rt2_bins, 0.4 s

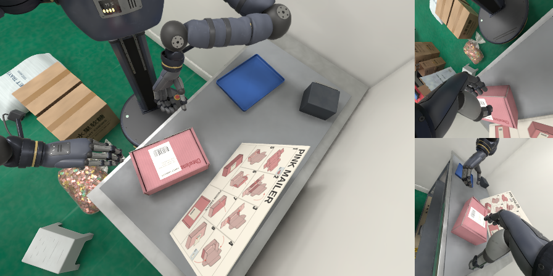R 470 -224 1032, 22 20 -96, 11 97 22, 96, tips 15 -12 123, 21 104 125, 4 106 125, -13 107 122, -28 103 103. L 394 50 1007, 78 -1 -62, 55 50 67, 35, tips 15 -22 124, 21 -72 126, 4 -72 125, -12 -72 121, -27 -74 109. Camera 716 -47 1617, -28 21 -94, 44 90 7

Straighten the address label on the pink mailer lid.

1 128 128 128 128 128 128 0 128 128 128 128 128 128 128 128 128 128 128 128 128 128 128 128 128 128 128 128 128 163 128 128 128 128 128 128 128 128 128 128 128 128 128 128 128
